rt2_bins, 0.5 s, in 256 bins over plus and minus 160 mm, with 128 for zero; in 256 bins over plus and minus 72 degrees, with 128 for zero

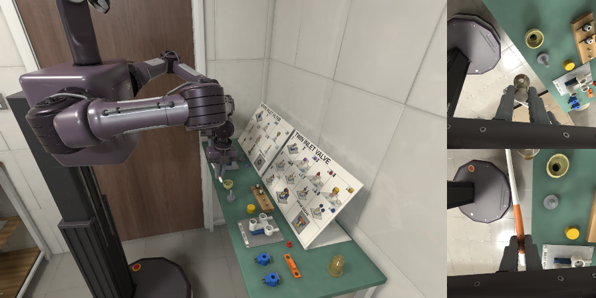R 420 38 174, -10 -1 -99, 97 23 -10, 9. L 408 184 194, 0 -40 -91, 86 -46 21, 19. Base. Camera 380 -691 701, 7 87 -49, 100 -8 0

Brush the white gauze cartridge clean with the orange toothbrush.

0 129 128 127 128 128 128 255 128 128 128 128 131 134 254 128 128 128
